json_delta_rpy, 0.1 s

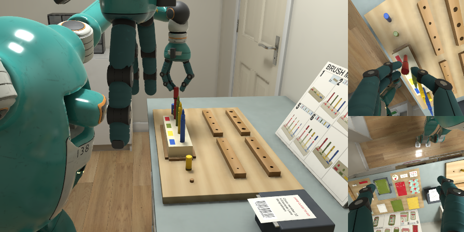R 321 -354 373, 0 0 -100, 0 100 0, 126, tips 0 -75 146, 12 74 147, -12 74 147. L 349 357 180, 0 0 -100, 93 -38 0, 20, tips 0 20 145, 12 -17 147, -12 -18 146. Base. Camera 378 -688 493, -3 93 -37, 100 4 1

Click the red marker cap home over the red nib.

{"left": {"position": {"x": -2.0, "y": 0.6, "z": 5.3}, "grip": 0.23, "thumb": {"thumb_x": 0.0, "thumb_y": 1.0, "thumb_z": 0.1}}}
